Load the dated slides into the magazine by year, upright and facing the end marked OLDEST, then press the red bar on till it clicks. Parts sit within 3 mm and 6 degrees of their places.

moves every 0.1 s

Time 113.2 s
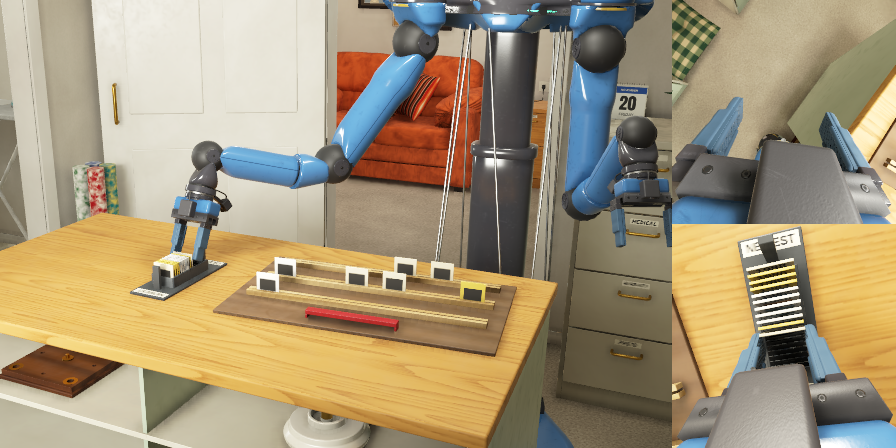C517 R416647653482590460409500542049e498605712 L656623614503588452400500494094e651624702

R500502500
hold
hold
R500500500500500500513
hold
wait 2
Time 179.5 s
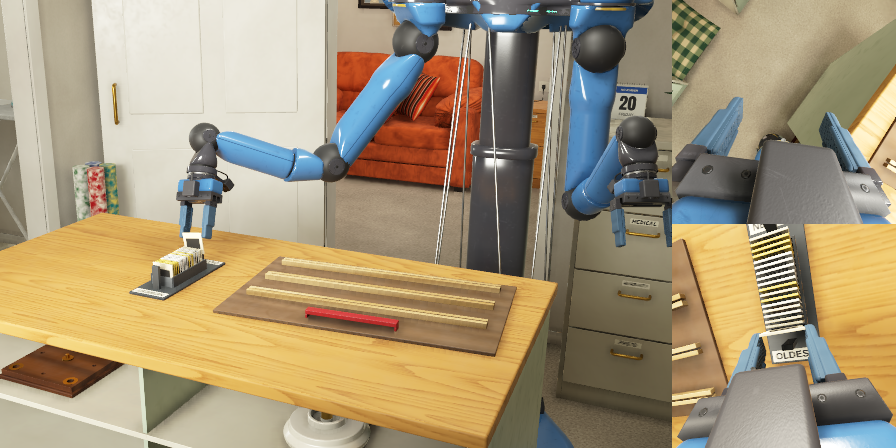C517 R420640665494589456409513539049e496606718 L656623614503588452400500494094e651624702

R497514501500500501500
R500512500502500506500
R503511499504500510500
R503511499503500508500
R502510499502500505500
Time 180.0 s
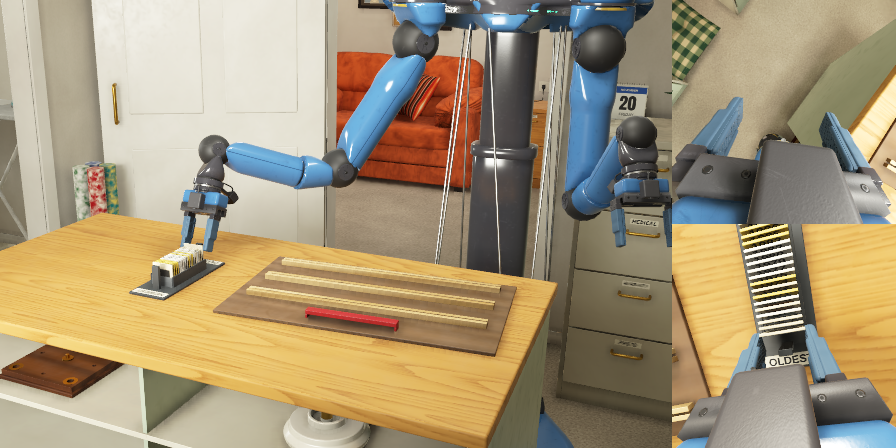C517 R420646665484590459408502539049e502609718 L656623614503588452400500494094e651624702

hold
R500502500
hold
hold
R500500500500500500513
hold
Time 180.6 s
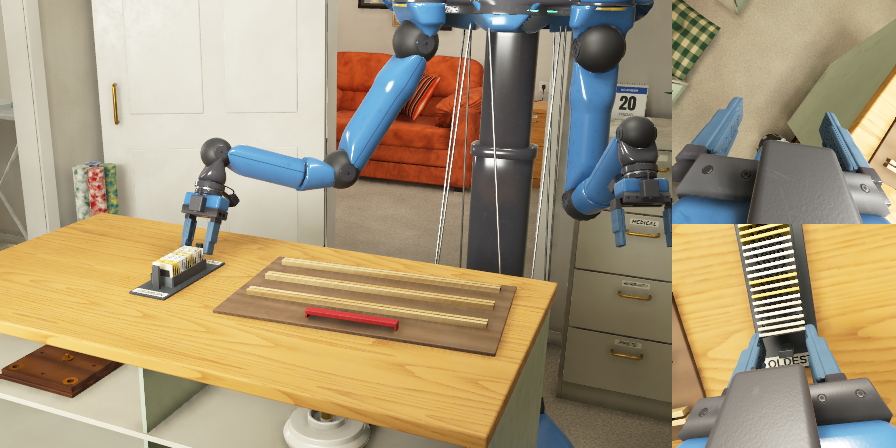C517 R420647665483590460408500539049e503610718 L656623614503588452400500494094e651624702

hold
hold
R500498500
R500493500
R501487500
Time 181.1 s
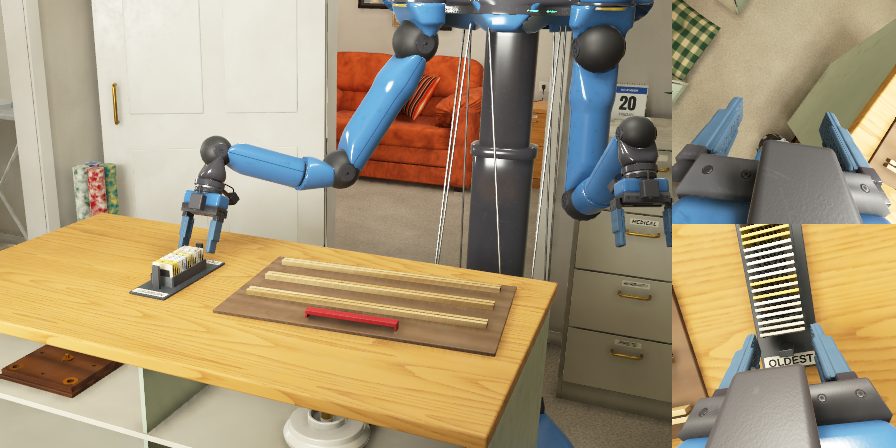C517 R420646665483590460408500539062e503610718 L656623614503588452400500494094e651624702

R504480497500502500500
R508477493501504500500
R517484484502508499500
R526494476503513498500
R532500471503516498500
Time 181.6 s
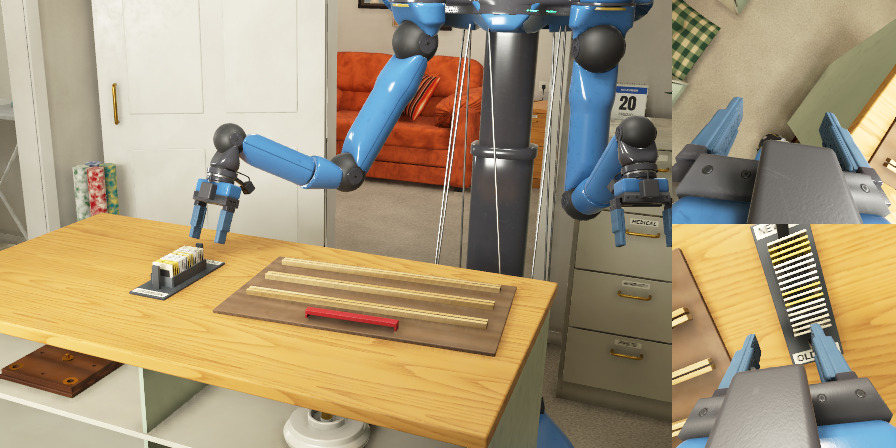C517 R428638659479591465414500551062e506611715 L656623614503588452400500494094e651624702

R534500469503517498500
R534500470503518497500
R533500470503518497500
R534501470503517497500
R534501469502517497500
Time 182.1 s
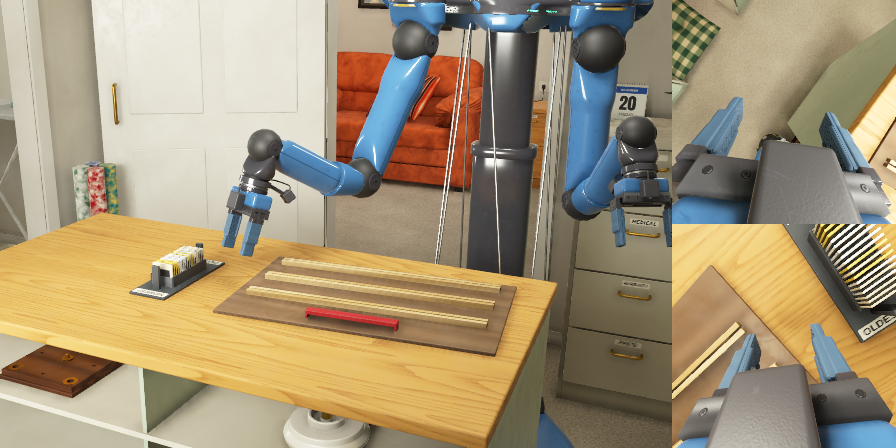C517 R448638640474594479438500579062e516612706 L656623614503588452400500494094e651624702

R534502470502518497500
R535502469502518497500
R535503469502517496500
R535504470501517496500
R535504470501518496500
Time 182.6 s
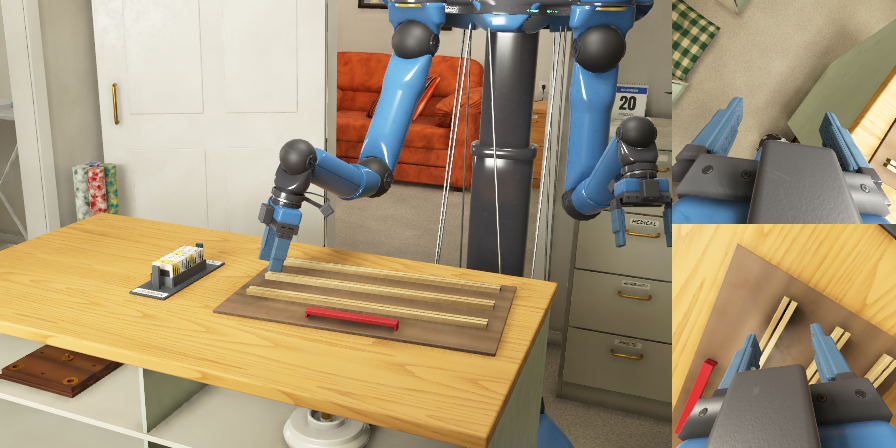C517 R466640625475596491465500594062e521609695 L656623614503588452400500494094e651624702

R535505470501518496500
R535505469500517496500
R535505469500517496500
R535505469500518496500
R535505469500518496500
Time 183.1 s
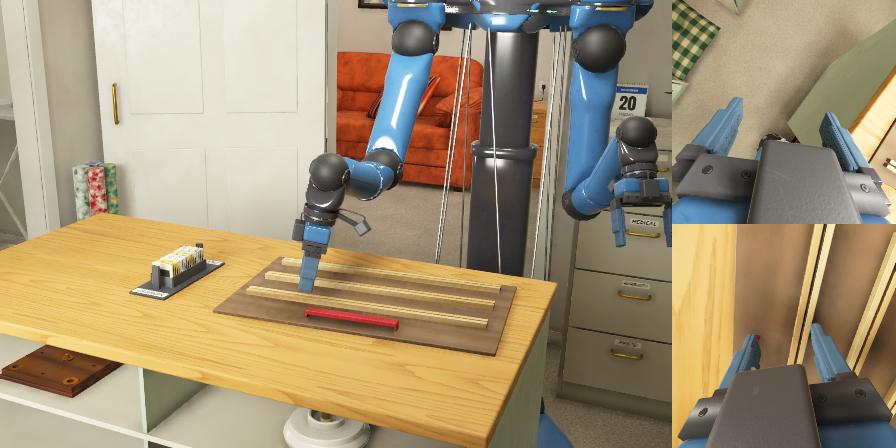C517 R487643606481598501502499600062e526601681 L656623614503588452400500494094e651624702

R535504469499517495500
R535504469499517496500
R532504471499516496500
R529504475498514497500
R521502482498509498500
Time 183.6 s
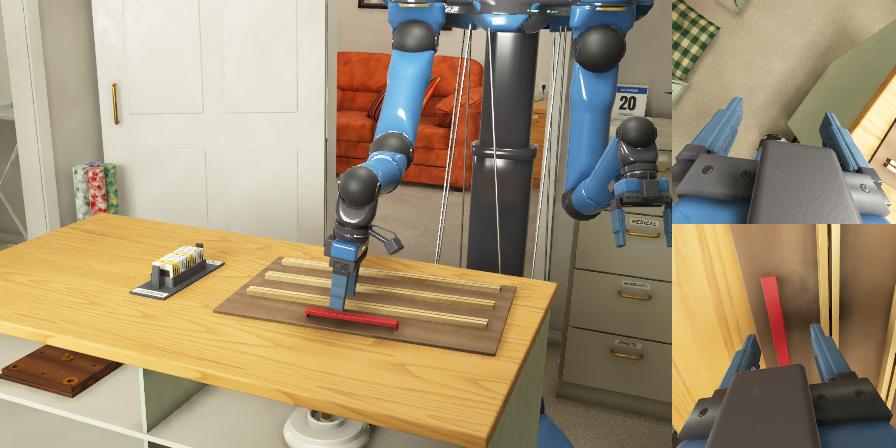C517 R505646591488599504531500595062e531589667 L656623614503588452400500494094e651624702

R513501488
R506500494
R502500499500500500500
hold
hold
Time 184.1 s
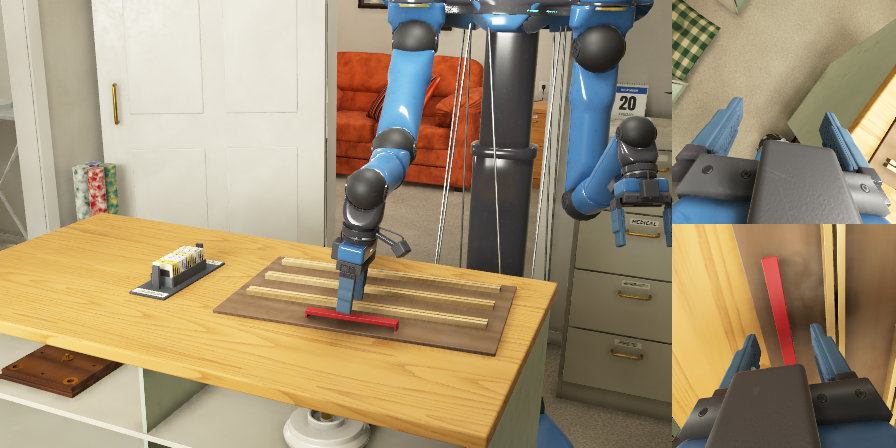C517 R507646589488599504532500595062e532586665 L656623614503588452400500494094e651624702

R500503500500500500468
R500506500
R500510499
R500513499
R500511500
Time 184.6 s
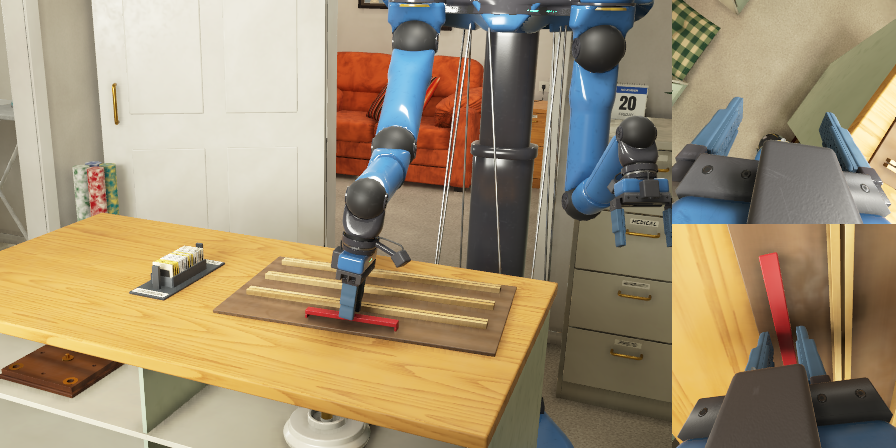C517 R507651589488599504532500595030e532585664 L656623614503588452400500494094e651624702

R500507500
R500503500
hold
hold
R500500501500500500479
hold
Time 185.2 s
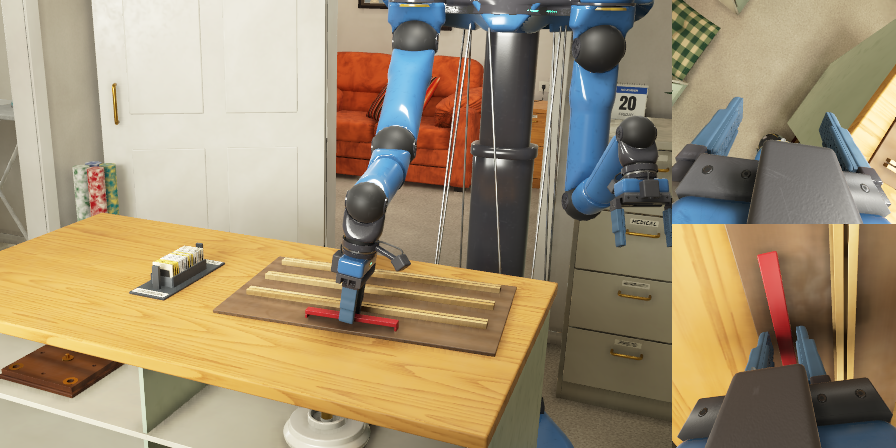C517 R507652589488599504532500595030e532585664 L656623614503588452400500494094e651624702

hold
hold
hold
hold
R500499500
R500498500
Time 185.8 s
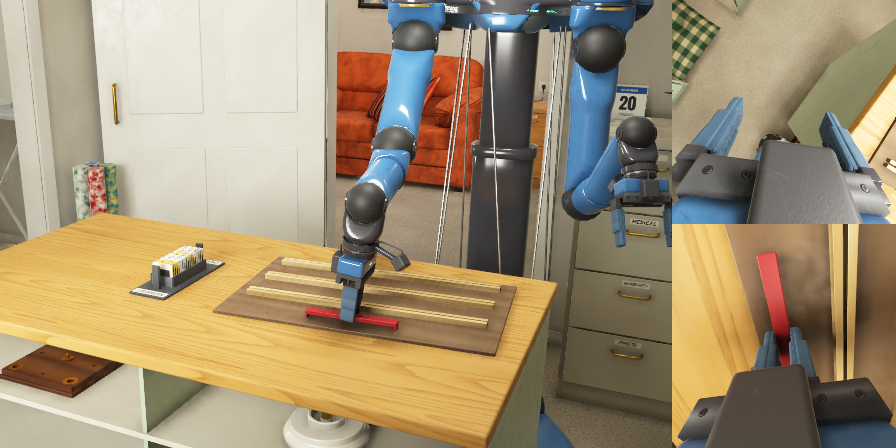C517 R507653589488599504532500595017e532585664 L656623614503588452400500494094e651624702

R500494500
R500488501
R494484504500497500500
R484482510500493500500
R475484517500489500500
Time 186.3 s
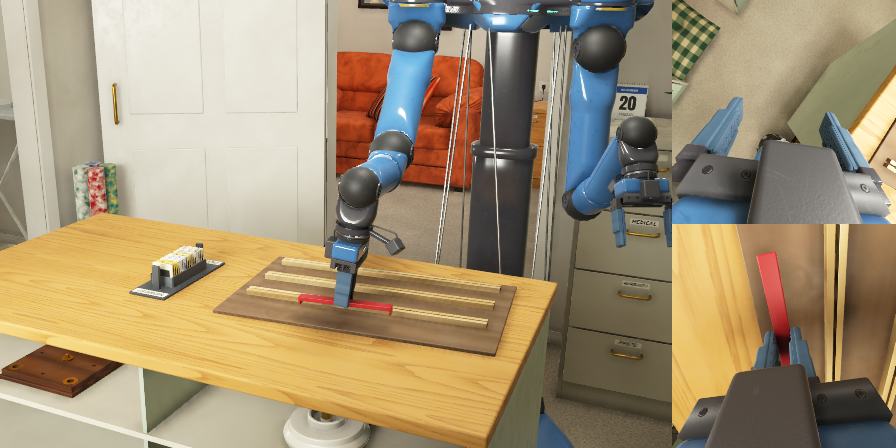C517 R504646591488599503527500596017e530588666 L656623614503588452400500494094e651624702

R468487521500485500500
R465489523501483500500
R465490523501482500500
R465490523500482501500
R465489523500482501500
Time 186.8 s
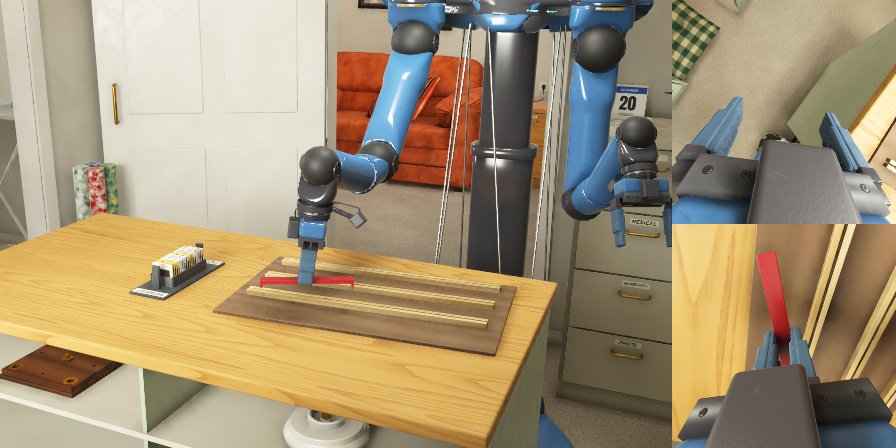C517 R484639604487599498492501600017e523596676 L656623614503588452400500494094e651624702

R465490524501482501500
R464492523500482500500
R464494523500483500500
R464495523500483501500
R465496524500482501500
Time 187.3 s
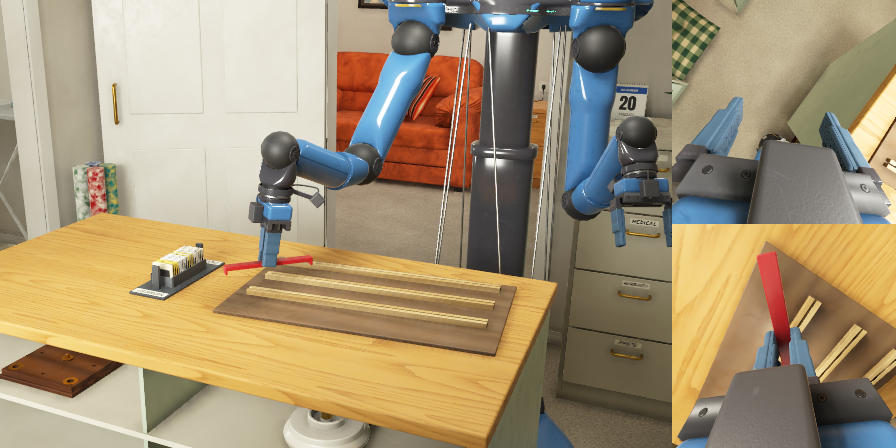C517 R466635615488599495462500593017e514599683 L656623614503588452400500494094e651624702

R464498524500482500500
R464499524500482500500
R464499524500482501500
R465499523500482501500
R465499523500482501500
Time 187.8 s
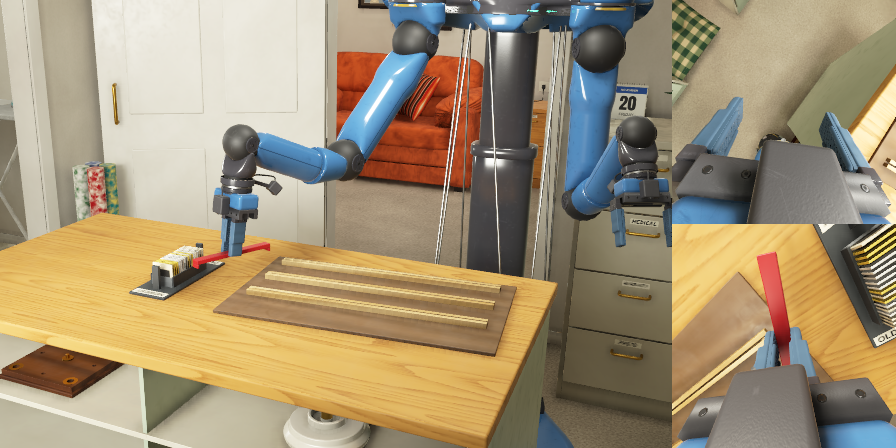C517 R444635629490599490430500572017e504598690 L656623614503588452400500494094e651624702

R464499523500483501500
R464500524500483500500
R465500524500482500500
R465499524499482501500
R465499523499485501500
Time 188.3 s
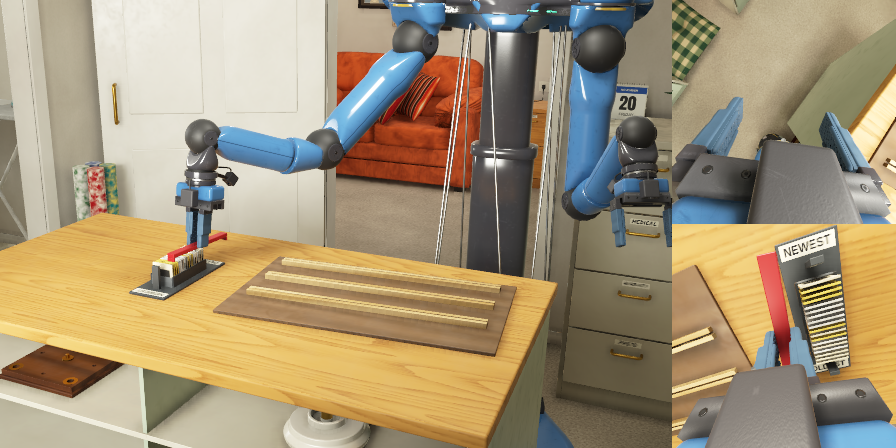C517 R424635642493599486411500545017e493592696 L656623614503588452400500494094e651624702

R466500523500491500500
R472503519500496500500
R483506511
R493506505
hold
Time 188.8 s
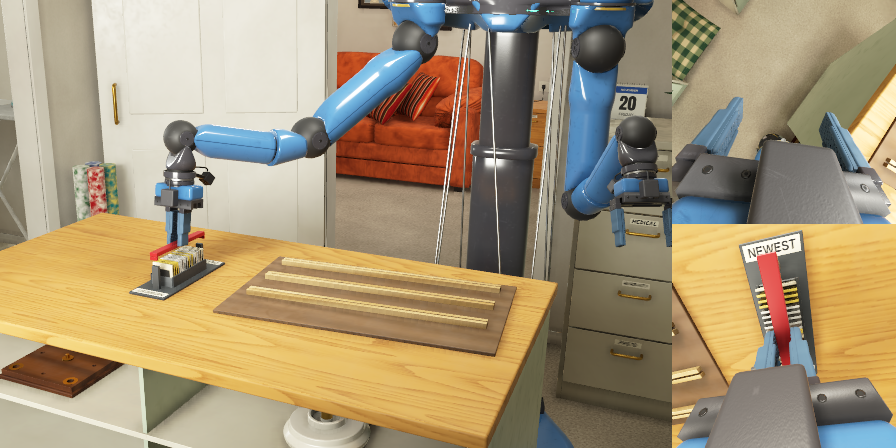C517 R413637649495599486408500539017e485586699 L656623614503588452400500494094e651624702

hold
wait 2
R500500500
hold
hold
R500503499
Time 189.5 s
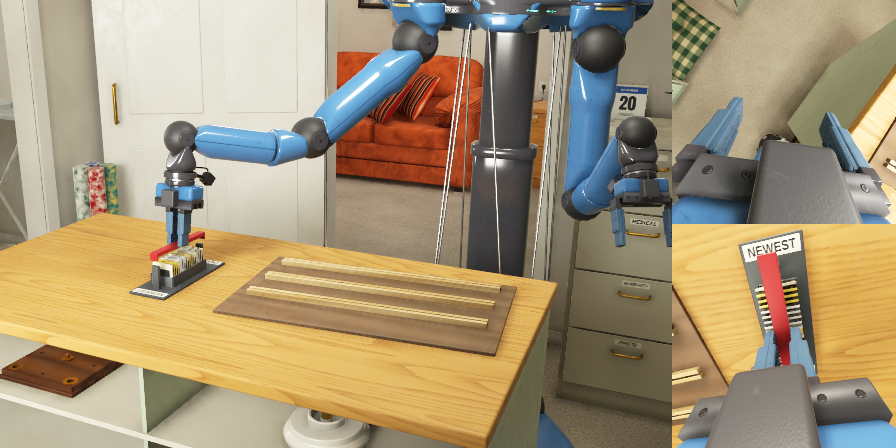C517 R413637649494599486408500539017e485586699 L656623614503588452400500494094e651624702

R499506499
R499507498
R499507498
R499506499501500500500
R500504500502500500500
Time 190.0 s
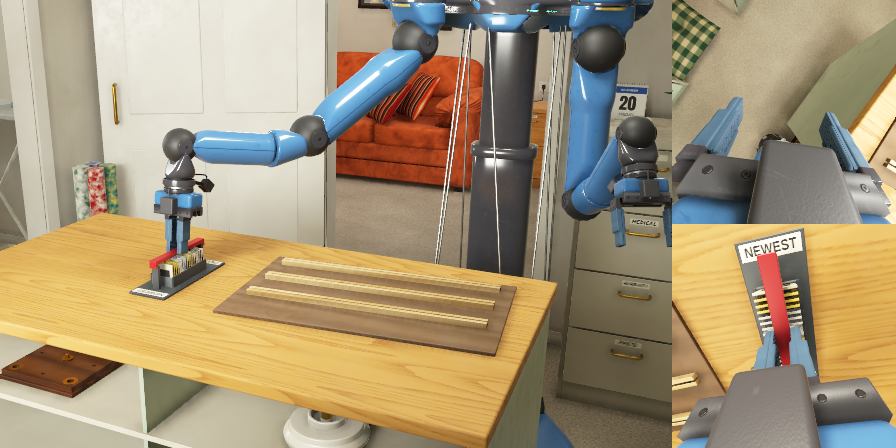C517 R413641648495599487408500539017e484585698 L656623614503588452400500494094e651624702

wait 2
R500500500
hold
R500500500
R500503500
R500506500
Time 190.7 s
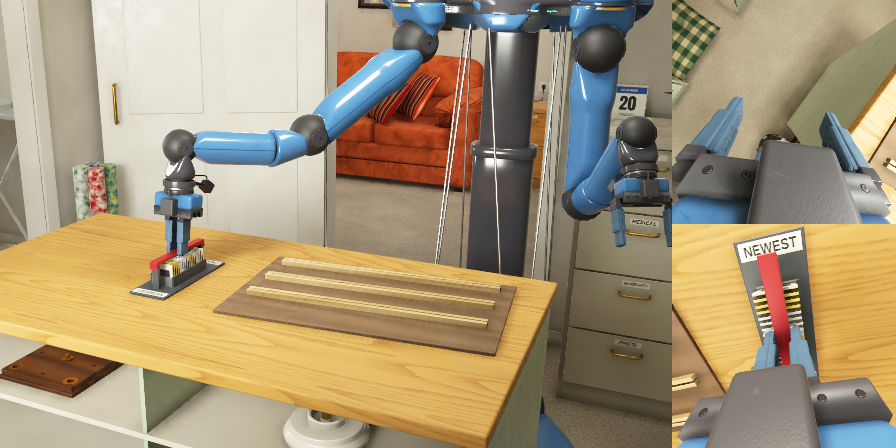C517 R413642648494599488408500539017e484584697 L656623614503588452400500494094e651624702

R500509500
R500511500
R500513500501500499500
R500515500
R500514500500500499500
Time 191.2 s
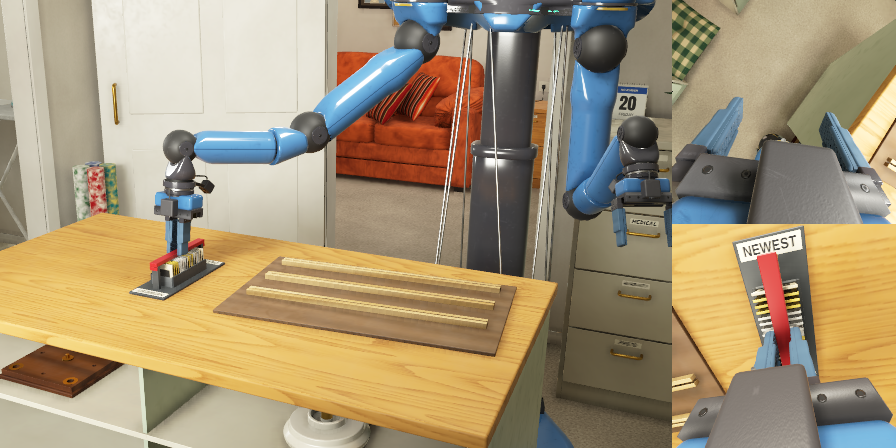C517 R413642648494599488408499539017e484583697 L657623614502588452400500494094e651624702

R500513500
R500509500
R500505500
R500502500
R500500500
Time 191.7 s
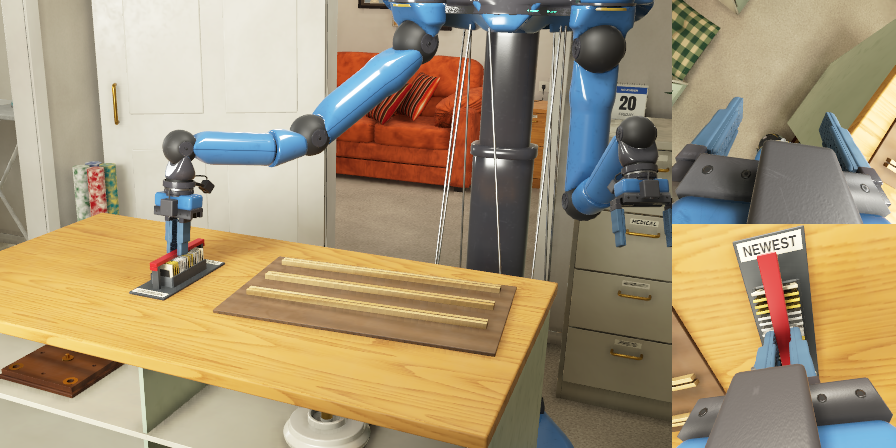C517 R413642648495599488408500539017e484584697 L656623614503588452400500494094e651624702

R500498500
R500497500
hold
R500497500
hold
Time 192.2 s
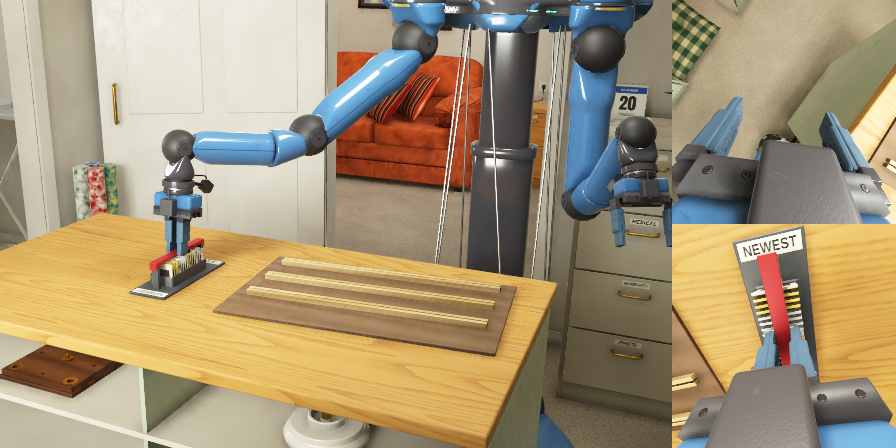C517 R413642648495599488408500539017e484584697 L656623614503588452400500494094e651624702

hold
R500499500500500500540
R500500500500500500540
R501500500500500500540
R501498500500500500540
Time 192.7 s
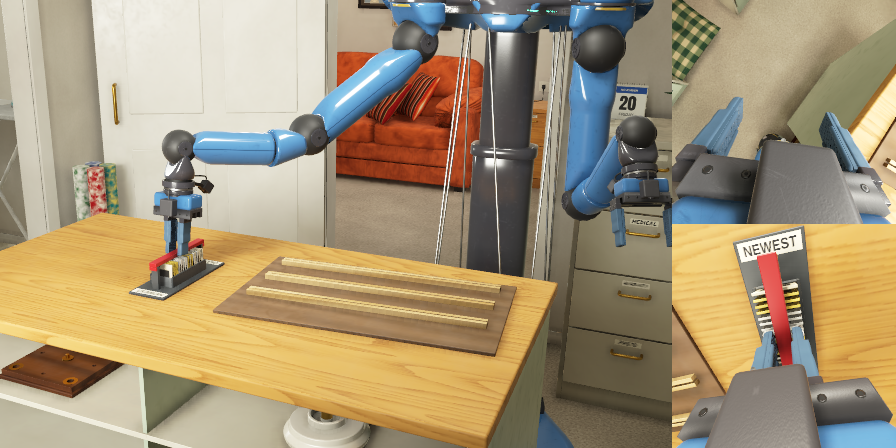C517 R413642648495599488408500539028e484584697 L656623614503588452400500494094e651624702

R501493501500500500540
R501487501500500500527
R504474502
R509463504
R517463508
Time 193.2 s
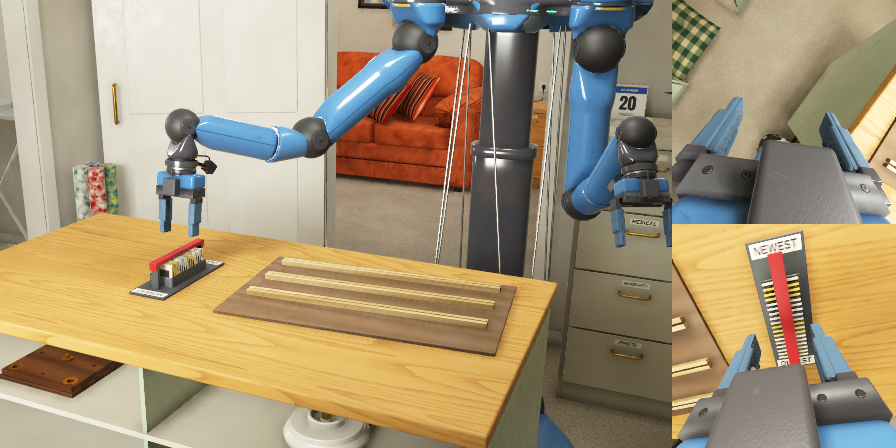C517 R415629649494599488408500540062e485586698 L656623614503588452400500494094e651624702

R523468511
R520478509
R513487506501500499500
R507495503
hold
